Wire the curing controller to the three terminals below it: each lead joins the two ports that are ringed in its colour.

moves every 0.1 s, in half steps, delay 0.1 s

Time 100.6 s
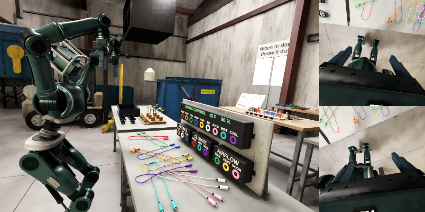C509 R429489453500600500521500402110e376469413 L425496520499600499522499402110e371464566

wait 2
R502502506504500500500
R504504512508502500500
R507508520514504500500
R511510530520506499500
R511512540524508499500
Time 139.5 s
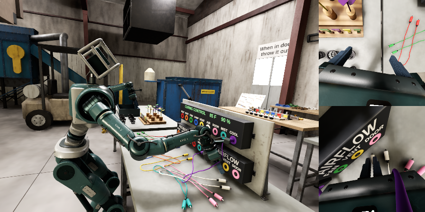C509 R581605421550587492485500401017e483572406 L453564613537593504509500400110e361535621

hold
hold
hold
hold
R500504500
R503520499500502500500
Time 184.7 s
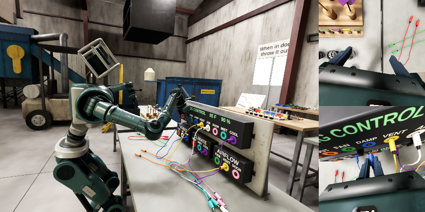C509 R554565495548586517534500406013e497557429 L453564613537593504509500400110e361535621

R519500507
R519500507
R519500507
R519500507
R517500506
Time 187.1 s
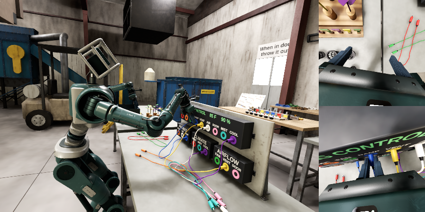C509 R561565497548586517533500406013e498555434 L453564613537593504509500400110e361535621

hold
hold
R498500499500500500525
hold
hold
hold
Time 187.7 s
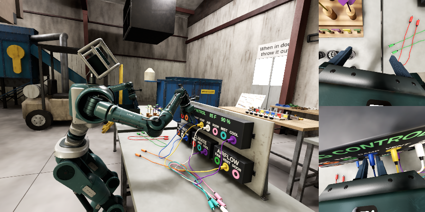C509 R561565497548586517533500406033e498555434 L453564613537593504509500400110e361535621

hold
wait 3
R494494498
R479484493
R459470485
R437454475499502502500
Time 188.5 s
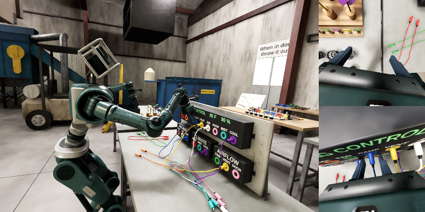C509 R558563496548586517533500406038e498555432 L453564613537593504509500400110e361535621

R425446459499508502500e499476455
R424452433500520500500e494458426
R442468407499536497500e486448406
R475484385501552498500e476440398
R505494370501564498500e470436405
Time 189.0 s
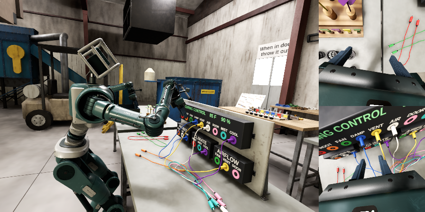C509 R542552479552585507515499401038e496545413 L453564613537593504509500400110e361535621

R523498364500570500500e466436416
R524500366501570498500e467442431
R526500367499570497500e469462449 Le500500500
R523500368499568497500e478482467
R523500370499568497500e478484471
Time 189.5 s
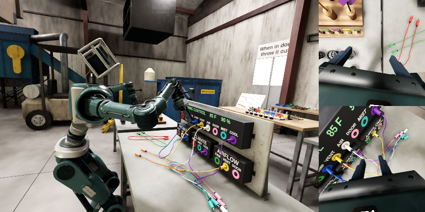C509 R547552445548584475454500411038e488533396 L453564613537593504509500400110e361535621

R521498369497568497500e483486477
R521498369496568499500e489488488
R520504371496570499500e494488494
R518514377496568499500e495492496
R517534387496560499500
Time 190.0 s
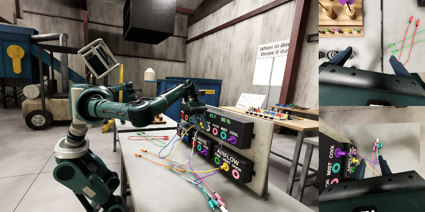C509 R553552411525582449411499455038e485530392 L453564613537593503509500400110e361535621

R512570413498546499500
R508600441498532499500
R505616468498518499500
R503622480498510499500
R503624480500506500500e495532496
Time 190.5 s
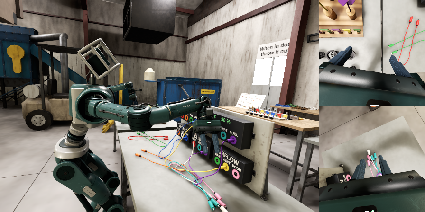C509 R556575393507581442401499487038e485538392 L453564613537593504509500400110e361535621

R503618473500506500500
R504608463
R505590462
R504562465501500498500
R502536477
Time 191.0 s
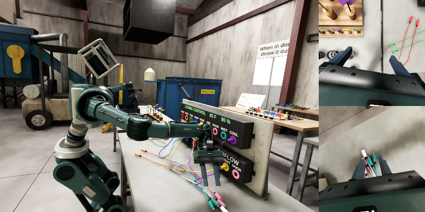C509 R556602384505581441400499491038e484546392 L453564613537593504509500400110e361535621

R501514490
hold
R502500501
hold
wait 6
R498510487500502500486
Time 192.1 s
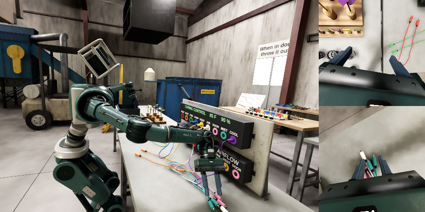C509 R557605382505581442400500491038e484546392 L453564613537593504509500400110e361535621

R496522475
R495532471
R495532477
R496532486
R498530495500502500500
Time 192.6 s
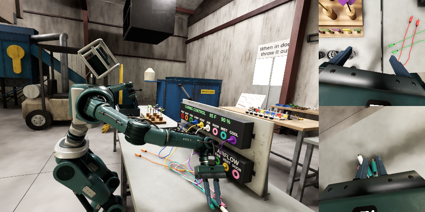C509 R556612377505581442400500492024e483549391 L453564613537593504509500400110e361535621

R492522499
R485512501
R478506501
R479502505500504500500
R488500517500510500500
